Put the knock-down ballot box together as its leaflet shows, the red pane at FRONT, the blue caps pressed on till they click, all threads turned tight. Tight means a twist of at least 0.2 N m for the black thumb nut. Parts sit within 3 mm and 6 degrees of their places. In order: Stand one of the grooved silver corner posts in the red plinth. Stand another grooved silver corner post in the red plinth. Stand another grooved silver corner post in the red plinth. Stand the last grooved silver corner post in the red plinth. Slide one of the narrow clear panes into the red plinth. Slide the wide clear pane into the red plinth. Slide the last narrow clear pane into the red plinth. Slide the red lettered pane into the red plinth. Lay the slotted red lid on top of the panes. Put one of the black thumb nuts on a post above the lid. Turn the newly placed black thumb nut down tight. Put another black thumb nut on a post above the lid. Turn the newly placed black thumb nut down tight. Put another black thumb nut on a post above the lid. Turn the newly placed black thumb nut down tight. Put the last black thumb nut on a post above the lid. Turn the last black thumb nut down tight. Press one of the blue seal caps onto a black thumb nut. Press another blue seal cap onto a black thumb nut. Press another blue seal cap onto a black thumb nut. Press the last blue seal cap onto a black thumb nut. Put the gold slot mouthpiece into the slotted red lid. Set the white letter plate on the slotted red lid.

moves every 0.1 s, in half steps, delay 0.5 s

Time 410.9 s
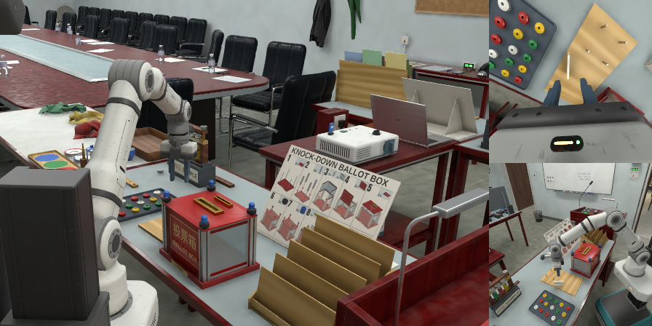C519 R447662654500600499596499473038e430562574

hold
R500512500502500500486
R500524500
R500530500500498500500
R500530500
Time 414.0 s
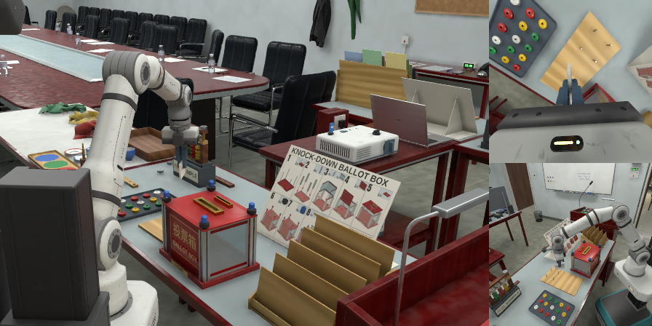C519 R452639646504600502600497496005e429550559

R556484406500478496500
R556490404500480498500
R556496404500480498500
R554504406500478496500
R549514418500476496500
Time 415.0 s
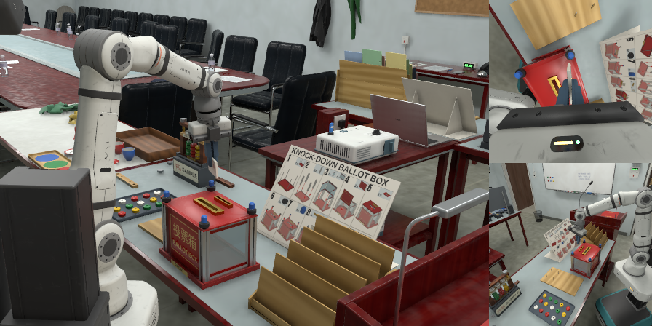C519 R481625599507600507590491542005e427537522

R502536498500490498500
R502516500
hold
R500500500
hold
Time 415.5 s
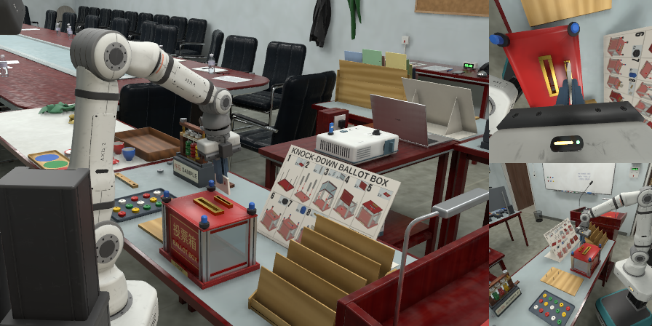C519 R486635590508599508581489557005e428537520

hold
R500504500
R500508500
R500510500
R500508498
R500504494
R500502490
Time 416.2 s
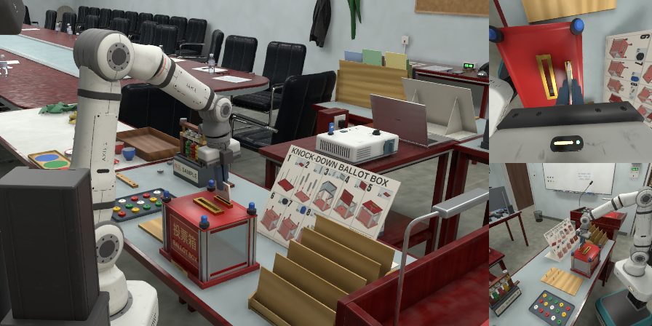C519 R486637590508599508580488559005e428537521

R500504494496500504500
R502504498490500510500
R504506500487500513500
R504508502487500513500
R502506502490500506500
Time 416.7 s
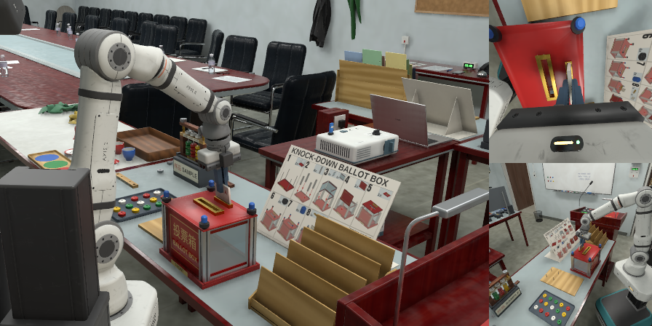C519 R486639590508599508580488559005e428537521

hold
R500498498
hold
hold
R500506500
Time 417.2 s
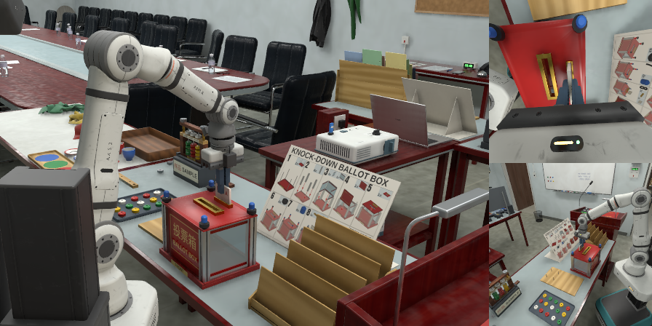C519 R486640590499600500581500559005e433539527

R500512500
hold
hold
hold
R500500500500500500530
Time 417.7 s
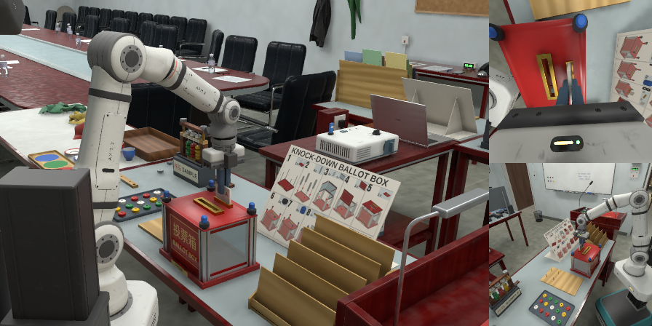C519 R486641590499600500581501559005e433539527

hold
hold
hold
hold
hold
hold
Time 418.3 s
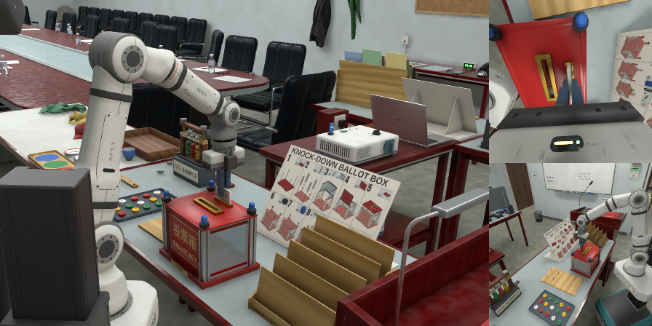C519 R486642590500600500581501559005e434539528

hold
R500484500
R500452500
R498428498
R496420494
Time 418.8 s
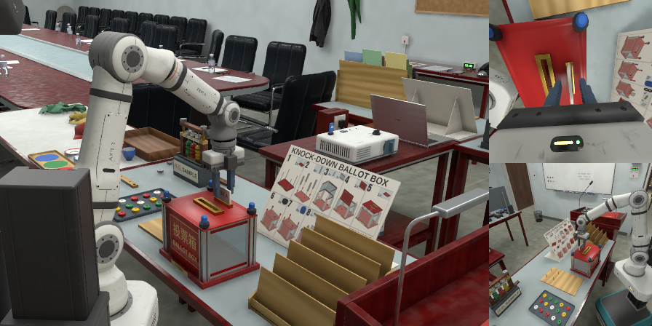C519 R486642590500600500581501559035e434539528

R492428488
R485444483
R479458475
R473466469
R466474459
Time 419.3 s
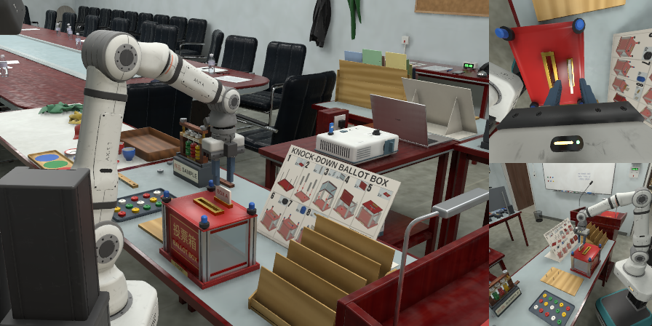C519 R486629590500600500581500559035e430537523

R458482452
R464490459
R483496479
R498500496
hold
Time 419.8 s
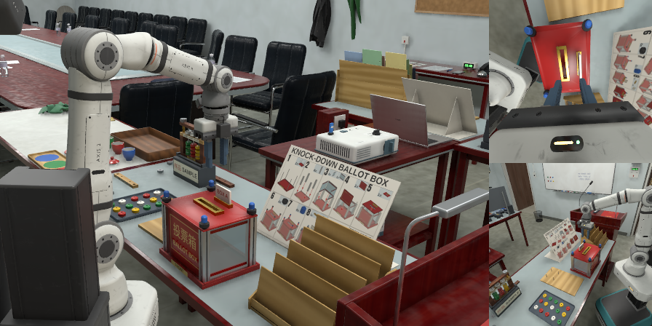C519 R480617582500600500581500559035e422536513

hold
hold
hold
hold
hold
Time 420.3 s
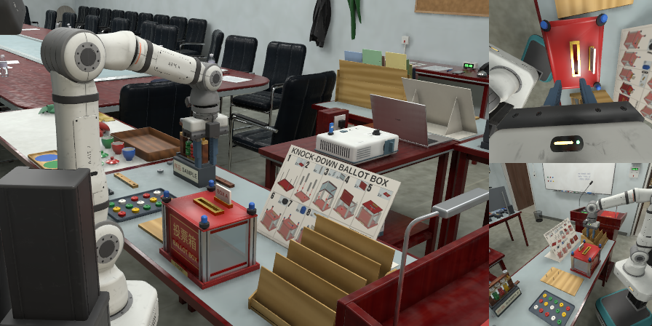C519 R475616577500600500581501559035e417535507

hold
hold
hold
hold
hold
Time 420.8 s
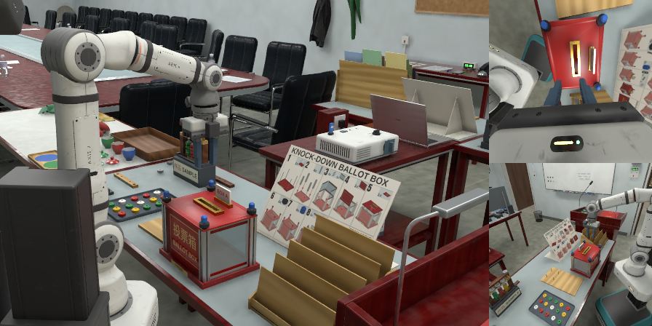C519 R475616577500600500581501559035e417535507

hold
hold
hold
hold
hold
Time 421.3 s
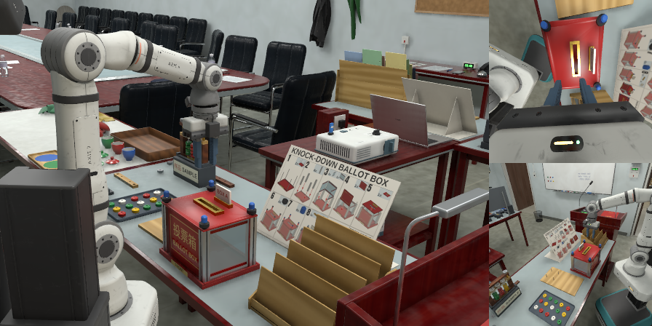C519 R475616577500600500581501559035e417535507

done
